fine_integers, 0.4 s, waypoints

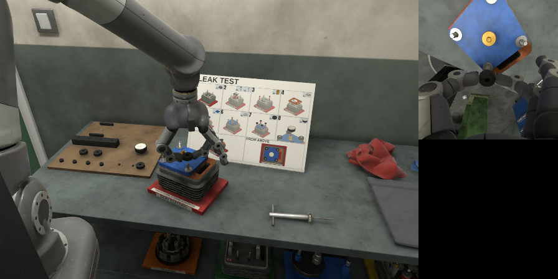R 348 -320 154, 0 0 -100, 11 -99 0, 24, tips 0 -27 158, 30 94 176, 0 21 160, -30 95 176. Base. Camera -328 -270 622, 85 -14 -52, -16 -99 0
34843,-32000,15365,-31345,-1805,-36,2417,0,-2655,15771,3034,9439,17649,0,2093,15951,-3034,9483,17616,0,0,0

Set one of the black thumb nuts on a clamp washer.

34847,-32032,13474,-31355,-1792,-65,986,0,-2302,15598,3034,9498,17611,0,1367,15654,-3034,9443,17634,4,0,10
